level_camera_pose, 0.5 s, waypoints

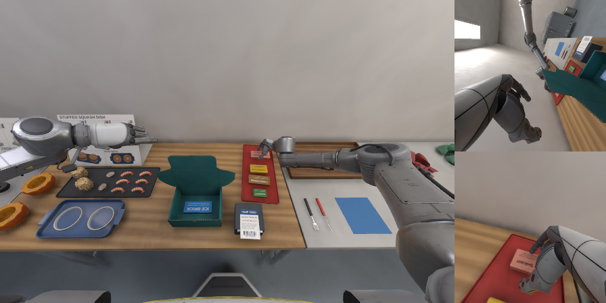R 195 674 637, -41 91 4, 13 1 99, 39, tips 12 12 134, 16 88 135, 7 48 80, -11 43 71. L -293 365 400, 26 72 64, -95 31 4, 41, tips 12 -12 134, 16 -90 136, 6 -47 80, -11 -44 72. Base. Head 0 46. Camera 1625, 0 72 69, 100 0 0
R549669409459591504513501599039t500500500i500500500m500500500r500500500 L427591350526572564405531504041t500500500i500500500m500500500r500500500 B500500500 E500500

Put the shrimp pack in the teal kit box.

R553668414460591505513501599038i500502500r500500499 Lt500501500
